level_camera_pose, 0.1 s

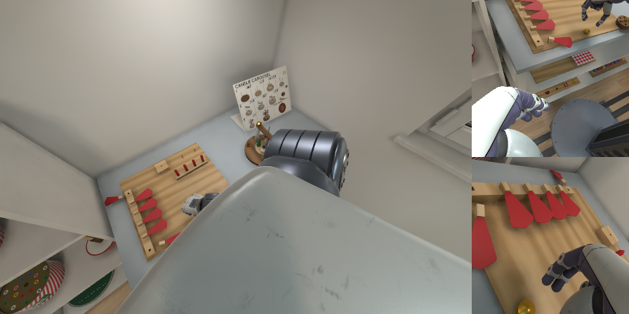R -167 685 184, 0 100 1, -93 0 37, 40, tips 15 19 125, 23 74 125, 6 75 125, -10 40 66, -21 39 60. L -262 515 -301, 68 74 1, 41 -37 -83, 96, tips 15 12 123, 21 -106 124, 4 -106 125, -13 -107 122, -28 -104 102. Base. Head -58 55. Camera 1522, 0 82 57, 100 0 0
R458671296500600501407500537040t500500500i500500500m500500500r500500500l500500500 L434629175568574501541463417096t500500500i500500500m500500500r500500500l500500500 B500500500 E500500

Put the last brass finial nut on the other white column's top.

R458672296500600500407500537040i500500501
